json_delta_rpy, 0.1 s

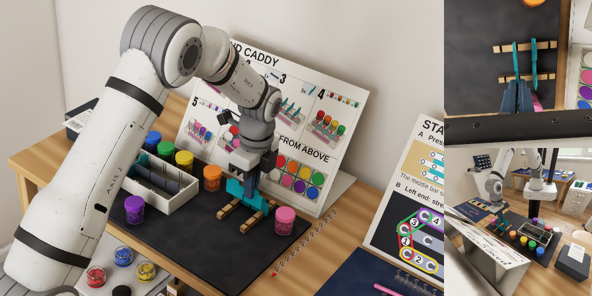R 605 -210 88, 0 0 -100, 91 -42 0, 2. Camera -441 -355 954, 80 16 -58, 23 -97 5

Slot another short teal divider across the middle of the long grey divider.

{"arm": {"position": {"x": 2.1, "y": 7.2, "z": 4.3}, "rotation": {"roll": 0.0, "pitch": -0.1, "yaw": 3.4}, "grip": 0.00}}
